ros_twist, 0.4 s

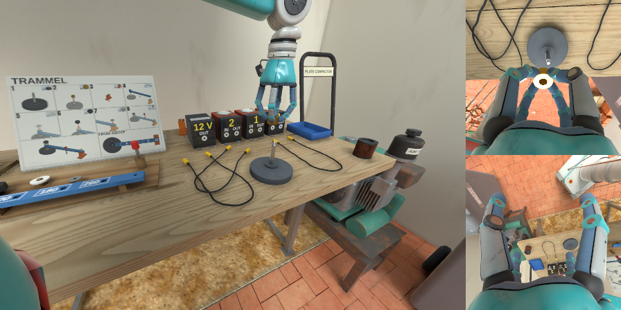R 422 -268 415, 0 0 -100, 0 100 0, 126, tips 0 -73 123, 72 0 123, 0 72 123, -72 0 123. L 539 204 174, -1 0 -100, 98 22 0, 22, tips 0 17 123, 18 0 122, 0 -18 123, -18 0 123. Base. Head 36 28. Camera 151 53 275, 71 52 -47, 59 -81 0

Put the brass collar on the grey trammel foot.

right_twist: {linear: {x: 0.000, y: 0.000, z: 0.000}, angular: {x: 0.00, y: 0.00, z: 0.00}}
right_gripper: {position: 0.126}
right_thumb: {thumb_x: 0.000, thumb_y: 0.000, thumb_z: 0.000}
right_index: {index_x: 0.000, index_y: 0.000, index_z: 0.000}
right_middle: {middle_x: 0.000, middle_y: 0.000, middle_z: 0.000}
right_ring: {ring_x: 0.000, ring_y: 0.000, ring_z: 0.000}
left_twist: {linear: {x: 0.001, y: -0.001, z: -0.023}, angular: {x: 0.00, y: 0.00, z: 0.00}}
left_gripper: {position: 0.007}
left_thumb: {thumb_x: 0.000, thumb_y: 0.000, thumb_z: 0.000}
left_index: {index_x: 0.000, index_y: 0.000, index_z: 0.000}
left_middle: {middle_x: 0.000, middle_y: 0.000, middle_z: 0.000}
left_ring: {ring_x: 0.000, ring_y: 0.000, ring_z: 0.000}
cmd_vel: {linear: {x: 0.000, y: 0.000}, angular: {z: 0.000}}
head: {pan: 0.00, tilt: 0.00}
